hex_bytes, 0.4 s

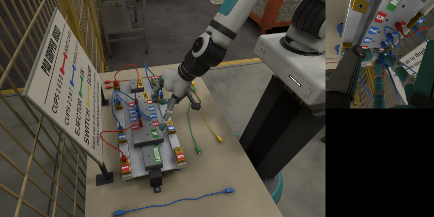R -6 478 498, -51 84 15, -82 -54 21, 16, tips 0 -14 147, 113 -37 129, 11 12 148, -11 12 147, -112 -36 130. Base. Camera 668, 1 73 69, 100 -1 0

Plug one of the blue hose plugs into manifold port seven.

85480798B691807875E4B8008008008008008007E67F97EE8157F17F1800800800800800800
